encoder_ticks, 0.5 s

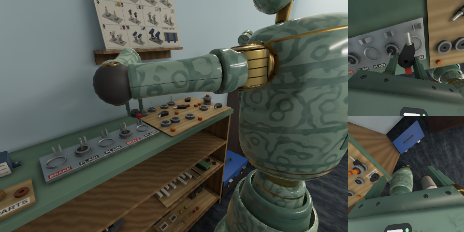R joints 137 79 -113 121 -119 119 -157, 409 -377 177, 0 0 -100, -38 -93 0, 110. L joints 94 65 -78 106 127 -118 53, 492 352 106, -1 0 -100, -44 -90 0, 39. Torso joints 231. Base. Camera -105 662 371, 69 -61 -40, -67 -74 -2
3612,2949,763,3423,694,3402,259,110,3119,2790,1160,3249,3499,711,2651,39,231,0,0,2048

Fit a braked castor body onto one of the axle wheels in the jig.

3612,2949,763,3423,694,3402,258,110,3087,2831,1180,3181,3471,728,2539,0,231,0,0,2048
